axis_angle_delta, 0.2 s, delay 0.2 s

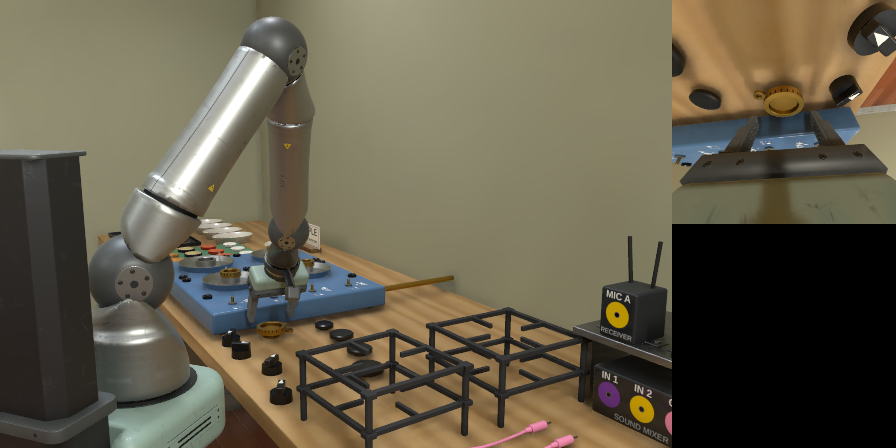R 470 14 900, 35 38 -86, -73 68 0, 75. Base. Camera -657 -598 1307, 91 38 -17, 38 -93 -1

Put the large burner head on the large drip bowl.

position: 0.0 0.0 -1.0; rotation: -0.06 -0.12 0.99 0.4
base: 0.0 0.0 0.0
